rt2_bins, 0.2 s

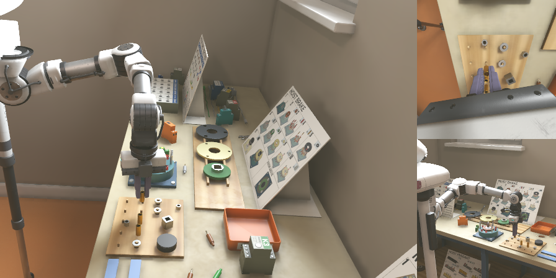R 658 -316 76, 0 0 -100, 98 20 0, 12. Base. Camera 692 -1167 684, 13 88 -45, 99 -9 11

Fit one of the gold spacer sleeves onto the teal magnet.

0 134 143 158 128 129 127 233 128 128 128
